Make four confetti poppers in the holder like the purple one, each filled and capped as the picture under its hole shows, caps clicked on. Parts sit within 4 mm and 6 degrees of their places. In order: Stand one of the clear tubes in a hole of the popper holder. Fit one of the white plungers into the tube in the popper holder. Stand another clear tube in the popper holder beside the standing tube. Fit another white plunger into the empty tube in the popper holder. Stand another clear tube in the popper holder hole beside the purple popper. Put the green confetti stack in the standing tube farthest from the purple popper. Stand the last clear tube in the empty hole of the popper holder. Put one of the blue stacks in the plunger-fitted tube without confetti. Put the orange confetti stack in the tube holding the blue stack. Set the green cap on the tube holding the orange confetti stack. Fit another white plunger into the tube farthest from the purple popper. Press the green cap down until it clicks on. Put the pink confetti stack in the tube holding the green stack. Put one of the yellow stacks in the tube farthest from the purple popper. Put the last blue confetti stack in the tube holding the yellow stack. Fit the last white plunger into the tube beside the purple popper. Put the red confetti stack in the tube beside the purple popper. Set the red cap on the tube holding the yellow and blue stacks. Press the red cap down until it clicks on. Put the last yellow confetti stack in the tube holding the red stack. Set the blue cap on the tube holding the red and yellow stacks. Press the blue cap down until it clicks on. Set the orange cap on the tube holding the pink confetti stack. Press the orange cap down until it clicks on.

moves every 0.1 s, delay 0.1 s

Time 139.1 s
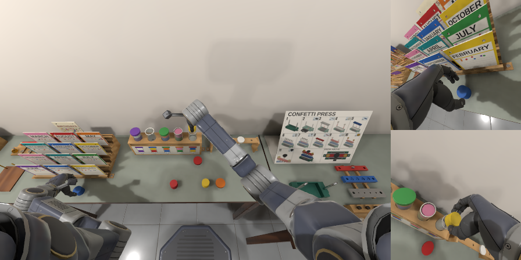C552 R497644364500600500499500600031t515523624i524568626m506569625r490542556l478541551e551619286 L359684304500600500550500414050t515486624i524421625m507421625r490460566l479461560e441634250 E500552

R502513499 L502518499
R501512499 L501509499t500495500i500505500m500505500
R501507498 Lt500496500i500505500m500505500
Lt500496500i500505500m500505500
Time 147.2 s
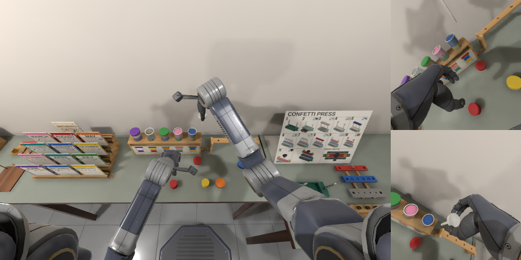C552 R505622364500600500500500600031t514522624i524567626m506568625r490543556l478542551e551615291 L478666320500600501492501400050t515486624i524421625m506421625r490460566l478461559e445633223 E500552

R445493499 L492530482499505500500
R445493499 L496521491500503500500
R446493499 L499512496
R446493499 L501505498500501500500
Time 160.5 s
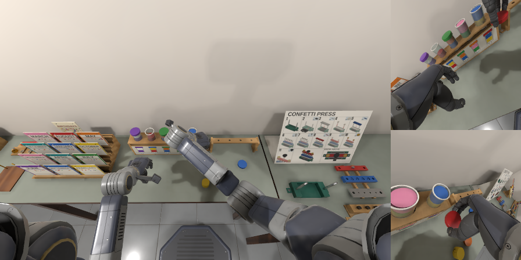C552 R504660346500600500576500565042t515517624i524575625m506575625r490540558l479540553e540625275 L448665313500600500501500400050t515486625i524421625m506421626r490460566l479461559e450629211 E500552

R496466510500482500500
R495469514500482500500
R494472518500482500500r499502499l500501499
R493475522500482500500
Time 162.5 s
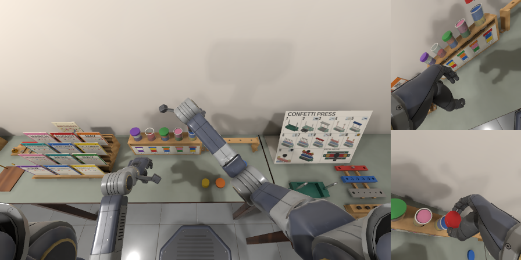C552 R498642364500600500524500597042t515517624i524575625m506575625r490543556l478542551e543619285 L448665313500600500501500400050t515486625i524421625m506421626r490460566l479461559e450629211 E500552

R500512498
R500514498
R500515498
R500515499
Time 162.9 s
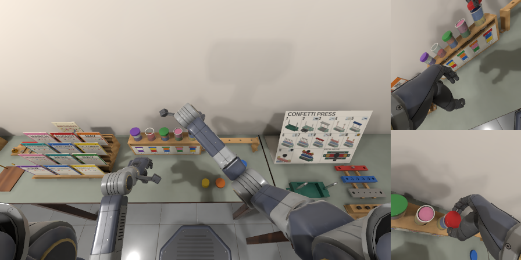C552 R497647364500600500524500597042t515517624i524575625m506575625r490543556l478542551e543620284 L448665313500600500501500400050t515486625i524421625m506421626r490460566l479461559e450629211 E500552

R500512499
R501509498
R501508498
hold
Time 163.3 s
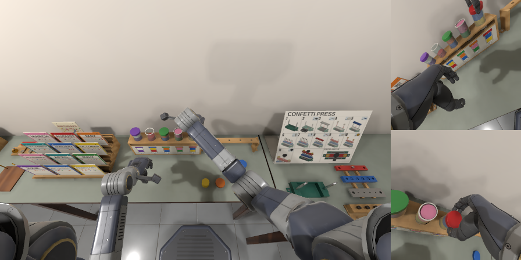C552 R497652364500600500524500597043t515517625i524575625m506575625r490543556l478542551e543621282 L448665314500600500501500400050t515486625i524421625m506421626r490460566l479461559e450629211 E500552

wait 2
Rt500510498i499495499m500496499
R501499499t500502500i500499500m500499500
Rt500499500i500501500m500501500
Rt500498500i500502500m500502500
Rt500497500i500504500m500504500
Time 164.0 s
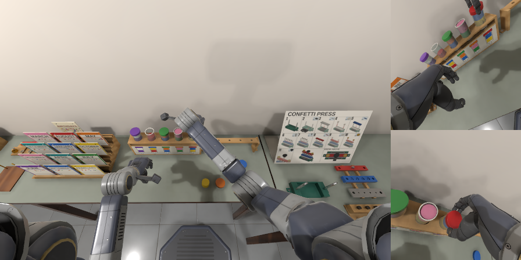C552 R497652364500600500524500597045t515516625i524576625m506576625r490543556l478542551e543621282 L448665313500600500501500400050t515486625i524421625m506421626r490460566l479461559e450629211 E500552

R500497499t500495500i500506500m500505500r500500501l500500501
R500487499t500494500i500506500m500506500r500499504l500498504
R501477500t500496500l500499503
R502480505r500498506l500499504
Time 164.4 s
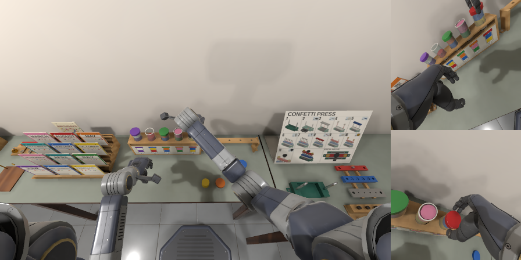C552 R497650364500600500524500597055t515511624i524582625m506581625r490542557l478542552e543621283 L448665313500600500501500400050t515486625i524421625m506421626r490460566l479461559e450629211 E500552

R504490511r500500504
R506500517r500500504l501498504
R507507519r500500502
R504506512r500500502l501499503
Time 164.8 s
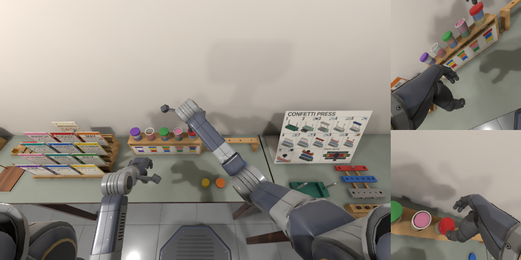C552 R499645369500600500524500597059t515509624i524583625m506583625r490541563l478540556e542618286 L448665313500600500501500400050t515486625i524421625m506421626r490460566l479461559e450629211 E500552

Rr500500502
hold
Rr500499501
hold
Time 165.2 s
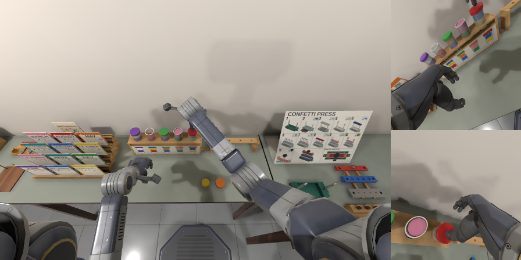C552 R500647372500600500524500597059t515509624i524583625m506583625r490541566l479539559e542617287 L448665313500600500501500400050t515486625i524421625m506421626r490460566l479461559e450629211 E500552

hold
Rt500501500
R501499499
hold
R501500499
R500505499
R500510498
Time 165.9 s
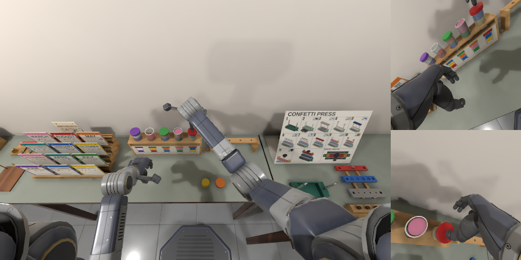C552 R500647372500600500524500597059t515510624i524583625m506583625r490540566l479539559e542617287 L448665313500600500501500400050t515486625i524421625m506421626r490460566l479461559e450629211 E500552

R500514498
R501519498500500500500
R501523498
R501526497
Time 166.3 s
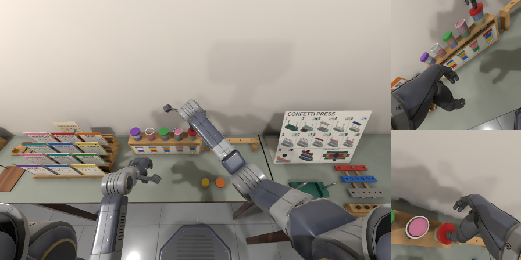C552 R499649373499600501524500597060t514508624i524583625m506583625r490540566l479539559e542617288 L448665314500600500501500400050t515486625i524421625m506421626r490460566l479461559e450629212 E500552

R502527496t503503501
R502525496
R503510496t504504501
R503494496
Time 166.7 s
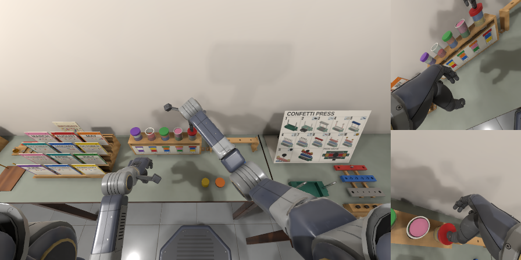C552 R499649374497600499524502597061t513508623i524583625m506583625r490540566l479539559e542616290 L448665314500600501501501400050t515486625i524421625m506421626r490460566l479461559e450629213 E500552

R501490498t503502501
Rt501500500
Rt499499500
R501497497t498498500
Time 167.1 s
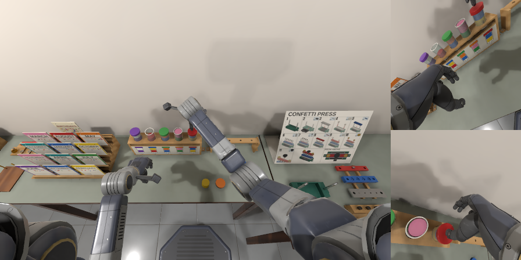C552 R499647371500600499524501597057t517512625i524583625m506583625r490540566l479539559e542617287 L448665313500600500501500400050t515486625i524421625m506421626r490460566l479461559e450629211 E500552

Rt499498500i500502500m500501500
R501496500 L501498500
R502492500 L501494500
R508484495500499500500t500499500 L507485499500502500500
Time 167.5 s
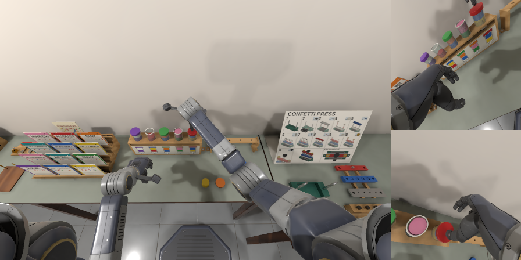C552 R499646372500600500524500597060t515510624i524584625m506584625r490540566l479539559e542617287 L448664313500600500501500400050t515486625i524421625m506421626r490460566l479461559e450629211 E500552

R518479488500498500500 L516479498500503500500
R531486480500497500500 L530484498500504500500
R542498474500496500500 L544494498500506500500
R547507472500496500500 L551503499500507500500
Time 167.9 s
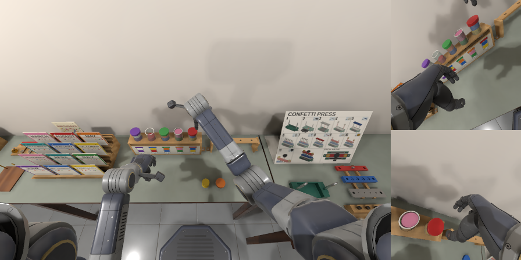C552 R507639367500600500522500598061t515509624i524585625m506584625r490540566l479539559e547620284 L455658313500600500496500400050t515486625i524421625m506421626r490460566l479461559e449629213 E500552

R548512472500496500500 L552509499500507500500
R547514472499496500500 L550511499500507500500
R546514472499496500500 L550512499500507500500
R545514472500496500500 L550513499500508499500
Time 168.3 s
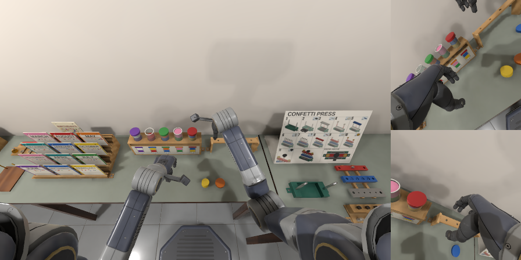C552 R527644355500600500515500599061t515509624i524585625m506584625r490540566l479539559e555630267 L477661313500600500486500401050t515486625i524421625m506421626r490460566l479461559e444631218 E500552

R545514472500496500500 L550513499500508499500
R545516473500496500500 L549515499500507500500
R544519474500496499500 L547519499500507500500
R539524476500496499500 L540524499500506499500
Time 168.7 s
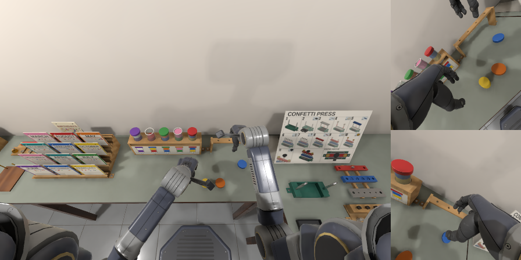C552 R548650343499600500509500600061t515509624i524585625m506584625r490540566l479539559e557634248 L499667313499600500475500403050t515486625i524421625m506421626r490460566l479461559e443634229 E500552

R532528480500497500500 L530527499501505499500
R520525487500498500500 L517522498
R509519493 L507515499500502499500
R502511497 L501508499
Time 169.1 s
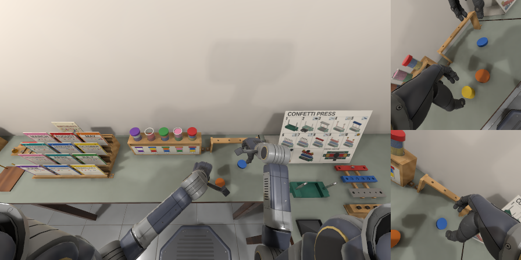C552 R561662335499600500504500600061t515509624i524585625m506584625r490540566l479539559e552635236 L513678313500600500468500405050t515486625i524421625m506421626r490460566l479461559e444634237 E500552

R499504499 L499503499
L499501499
hold
hold
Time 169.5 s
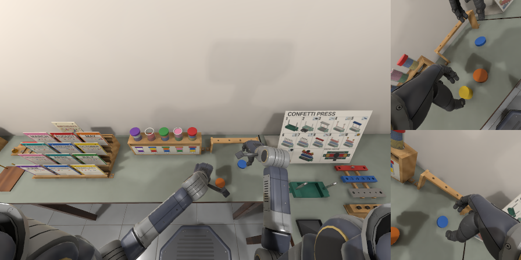C552 R562665334499600500504500600061t515509624i524585625m506584625r490540566l479539559e552634234 L514680313500600500466500406050t515486625i524421625m506421626r490460566l479461559e444634237 E500552

hold
L500503499
L500508498
L500517498
L500526498t500496500i500504500m500504500
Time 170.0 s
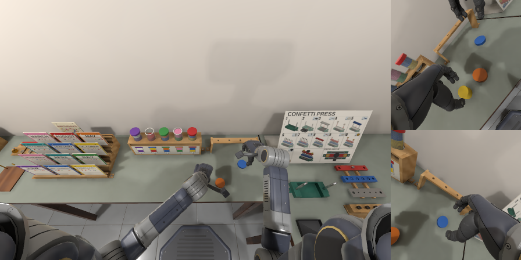C552 R562665334500600500504500600061t515509624i524585625m506584625r490540566l479539559e552634234 L514682313500600500467500406050t515486625i524421625m506421626r490460566l479461559e444634237 E500552

L500522499t500495500i500505500m500506500
L500513499t500495500i500505500m500506500
L500505499t500495500i500505500m500506500
Lt500495500i500505500m500506500
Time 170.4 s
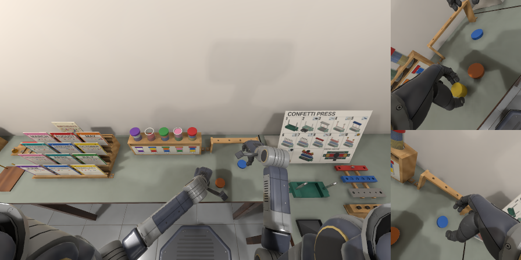C552 R562665334500600500504500600061t515509624i524585625m506584625r490540566l479539559e552634234 L514691313500600500467500406041t515482625i524425625m506426626r490460566l479461559e444634237 E500552

Lt500495500i500505500m500506500
Lt500500499i500505500m500501500
Li500505500
Li500506500m500500499
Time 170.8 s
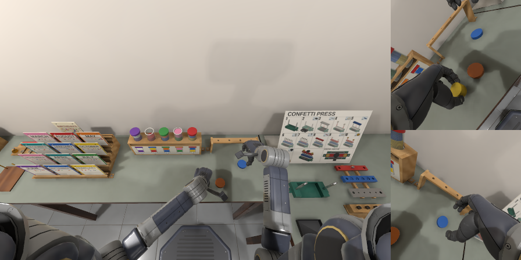C552 R562665334500600500504500600061t515509624i524585625m506584625r490540566l479539559e552634234 L514691313500600500467500406033t515479625i524431626m506430626r490460566l479461559e444634237 E500552

Lt500494499i499502499m500504498
R500496499 L499497499t501488499i499503499m500507498r500500498l500500498
R500492499 L499492499t501489499m500505499r500500497l501500497
R501488502 L495479503t501489499m500505499
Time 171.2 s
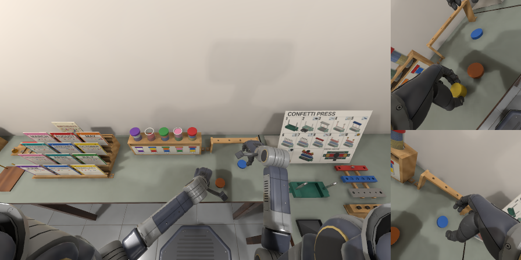C552 R562664334500600500504500600061t515509624i524585625m506584625r490540566l479539559e552634235 L514691312500600500466500406032t515479624i524433625m506432625r490460565l478461559e444634237 E500552

R503487506 L489467507t501489498i499505499m500506498r500500497l501499497
R505502509500501500500 L480462513t501489498r500500497
R506522510500502500500 L472462518t501488498l500500498
R505538508500502499500 L465465523t501487497m499507498r500500497l500500498
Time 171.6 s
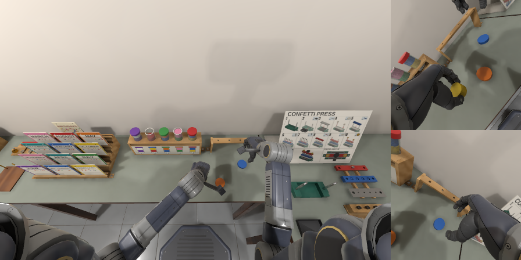C552 R564661337499600500505500600061t515509624i524585625m506584625r490540566l479539559e553635238 L509679316500600500467500406031t515478625i524433626m507431625r490460561l479460555e444634236 E500552

R503545504500502499500 L462469525i499506498l500500498
R500539501 L461471525t501486497r500499497l500499498
R499527499 L461472525l500499498
R500514498 L461472525
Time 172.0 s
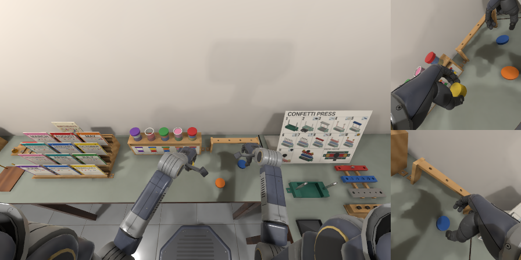C552 R565679340500600500507500600061t515509624i524585625m506584625r490540566l479539559e553635237 L493664327501600500467500406031t516478624i523433625m506432625r491460558l479460553e446635237 E500552

R500505499 L461471526m500508498r499499499l500499499
R500501499 L461472526t501485497
L461472525r499499499
L462472525m500508497r500498499
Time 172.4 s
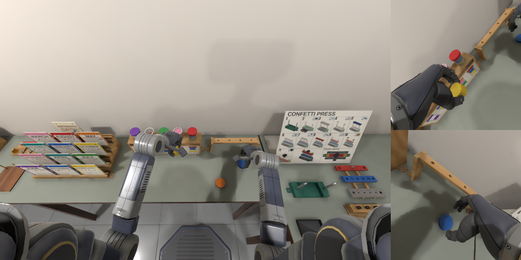C552 R565683339500600500507500600061t515509624i524585625m506584625r490540566l479539559e553635237 L476652339501600500466500406031t516478624i523433625m506432626r490459557l478459551e447634248 E500552

L462472525500500501500
L461474526
L460477528
L462487528
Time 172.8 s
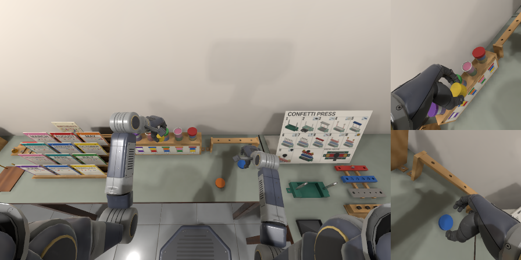C552 R565683339500600500507500600061t515509624i524585625m506584625r490540566l479539559e553635236 L459640350500600500466500406031t516478624i523433625m506432625r490457556l478458551e444631263 E500552

L467498527
L478506520
L490510511
L497508504
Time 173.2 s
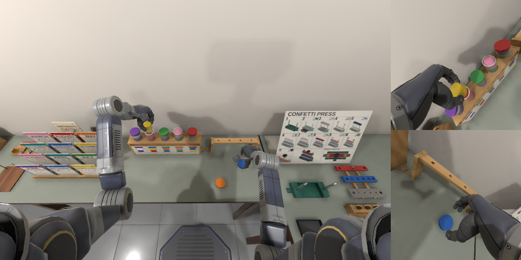C552 R566683339500600500507500600061t515509624i524585625m506584625r490540566l479539559e553635236 L445638362500600499466499406031t516478624i523433625m506432625r490457556l478458551e440626273 E500552

L499503500
L500501499
hold
hold
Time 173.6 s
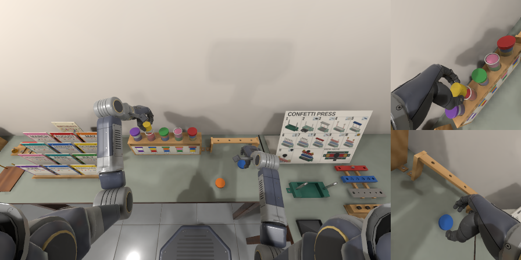C552 R565683339500600500507500600061t515509624i524585625m506584625r490540566l479539559e553635236 L444640363500600500466500406031t516478624i523433625m506432625r490457556l478458551e440626273 E500552

hold
R500501499 L500501499
R500505499 L501505499
R500512499 L501508499
R500522500 L500510499
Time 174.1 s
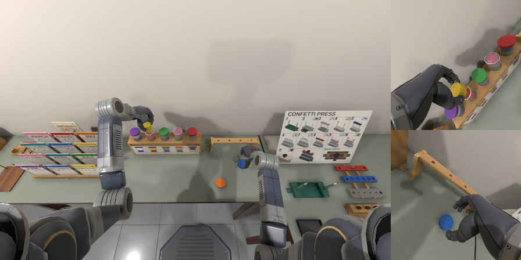C552 R566684339500600500507500600061t515509624i524585625m506584625r490540566l479539559e553635236 L444642364500600500467500406031t516478624i523433625m506432625r490457556l478458551e440627273 E500552

R500525500t500505500i500495500m500495500 L500511499
R500518499 L500513499
R500509499t500505500i500495500 L500512499
Rt500504500i500495500m500496500 L500507499
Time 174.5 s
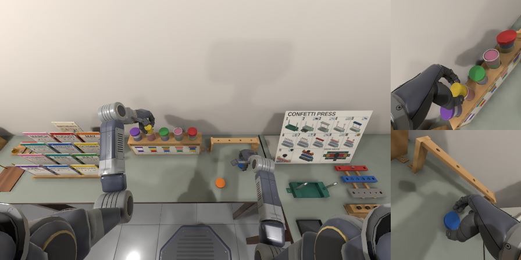C552 R565693339500600500507500600054t515512624i524581625m506581625r490540566l479539559e553635237 L444647364500600500466500406031t516478624i523433625m506432625r490457556l478458551e440628270 E500552

Rt500504500i500495500m500496500 L500502499
Rt500504500i500495500m500496500
Rt500504500i500495500m500496500
Rt500501500i500499500m501500500
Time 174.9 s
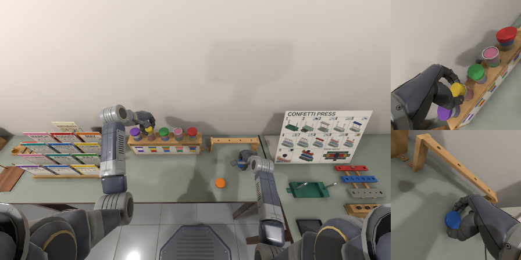C552 R565694339500600500507500600046t515516625i524576625m506577625r490540566l479539559e553635237 L444649364500600500466500406031t516478624i523433625m506432625r490457556l478458551e441628270 E500552

Rt500507499i499497499m500498499r500500499l500500499
R501498499t500513498i499495499m500496499r500500497l501500497 Lt500492499i500504500m500504499
R501495499t501515498i499493499m500494499 Lt500499500i500501500m500501500
R500486499r500500497l501501497 L500498498t500501500i500499500m500499500
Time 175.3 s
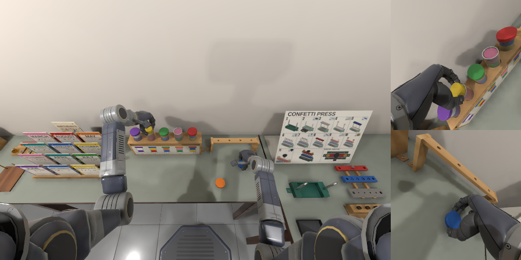C552 R566694339500600500507500600044t515517624i524575625m506576625r490540565l479539558e553635237 L444649364500600500466500406031t516478624i523433625m506432625r490457556l478458551e441628270 E500552

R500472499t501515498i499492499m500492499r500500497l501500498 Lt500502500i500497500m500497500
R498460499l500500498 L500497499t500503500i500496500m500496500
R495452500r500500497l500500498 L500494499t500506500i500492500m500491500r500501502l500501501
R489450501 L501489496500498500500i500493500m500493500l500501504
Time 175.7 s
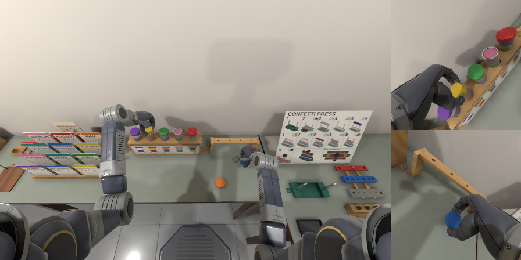C552 R565683339500600500508500600043t515518625i524575625m506576625r490540561l479539555e553635236 L444649363500600500467500406036t516481625i524430626m506429625r490457556l478458551e441628270 E500552

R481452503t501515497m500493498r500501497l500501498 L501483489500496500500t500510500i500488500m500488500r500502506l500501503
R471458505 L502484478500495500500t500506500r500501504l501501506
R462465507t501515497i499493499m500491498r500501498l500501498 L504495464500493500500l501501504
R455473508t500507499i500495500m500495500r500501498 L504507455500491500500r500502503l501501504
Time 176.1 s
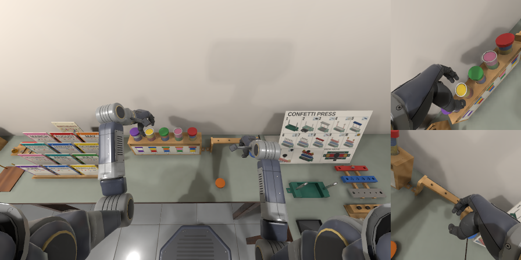C552 R557662341500600500508500600025t516529623i523568624m506570624r490541558l479540553e555635240 L444643359500600500471500404058t515490625i524418626m506417626r490459561l478460555e441629268 E500552

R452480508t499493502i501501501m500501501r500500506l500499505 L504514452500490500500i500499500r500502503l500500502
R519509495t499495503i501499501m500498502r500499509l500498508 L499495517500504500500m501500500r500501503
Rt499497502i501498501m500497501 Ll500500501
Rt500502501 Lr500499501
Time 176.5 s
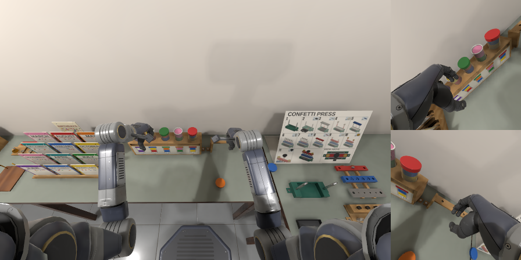C552 R548656344501600500507500600024t515528624i524566625m506568625r490540563l478539556e556634247 L446645350500600501478501403061t515491625i524416626m506415626r490461564l478461559e444632259 E500552

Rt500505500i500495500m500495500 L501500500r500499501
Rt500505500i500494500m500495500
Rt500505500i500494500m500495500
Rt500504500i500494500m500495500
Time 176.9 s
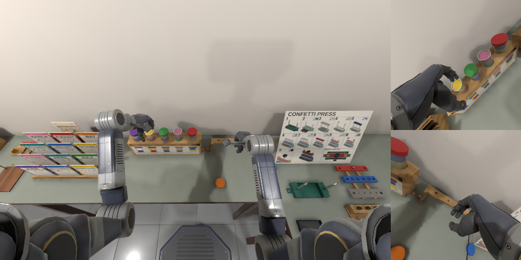C552 R552658342500600500507500600014t515532624i524561626m506561625r490540566l478539560e555634243 L445643353500600500475500403061t515491625i524415626m507415626r490460566l479461560e442631263 E500552

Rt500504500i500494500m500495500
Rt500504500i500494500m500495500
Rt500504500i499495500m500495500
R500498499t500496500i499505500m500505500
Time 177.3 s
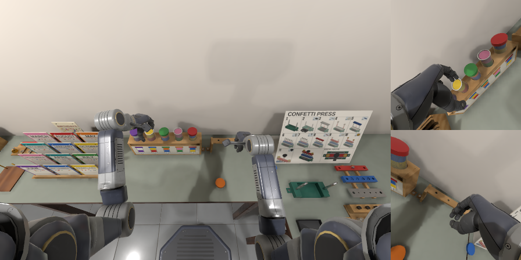C552 R552658342500600500507500600002t515537624i524554626m506555625r490540566l478539560e555635243 L445643354500600500475500403061t515491625i524415626m507415626r490460566l479461560e442631263 E500552

R500495498500502500500t500487500i500516500m500515500 L500496498
R500491498500504500500t500479500i501523500m500523500 L501492498
R501480499500508500500t500475500i500527499m500525500 L509489495500502500500
R502469499500513500500 L519489491500503500500
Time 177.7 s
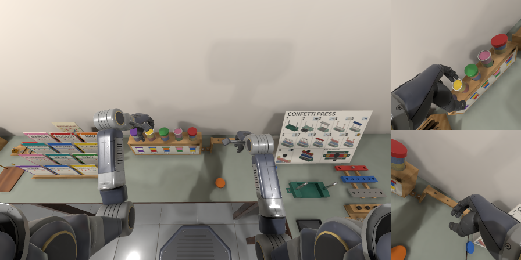C552 R552656342500600500510500599025t515527625i524566626m506567625r490540566l478539560e556634244 L445641354500600500475500403061t515491625i524415626m507415626r490460566l479461560e442631264 E500552

R507465498500516500500 L531498485500504500500
R514467497500518500500m500503500 L540509480500505500500
R521475496500519500500 L545515478500506500500
R527485495500518500500 L545517477500506500500
